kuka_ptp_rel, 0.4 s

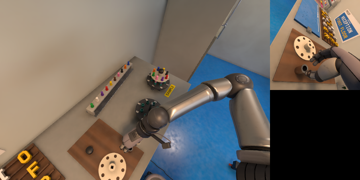R joints 113 66 57 128 -90 -38 -1, 405 -86 78, 0 0 -100, 50 87 0, 22, tips 12 22 105, 20 57 105, 5 56 106, -8 34 55. Torso joints 770. Base. Camera 354 31 630, 30 -54 -79, -82 -57 8

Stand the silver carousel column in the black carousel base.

PTP_REL {A1 -2.79, A2 -1.36, A3 -2.29, A4 -1.01, A5 -4.50, A6 3.65, A7 1.72}
GRIP(37.6)
SET_thumb({thumb_x 0.0, thumb_y -3.0, thumb_z 0.0})
SET_index({index_x 0.0, index_y 3.0, index_z 0.0})
SET_middle({middle_x 0.0, middle_y 3.5, middle_z 0.0})
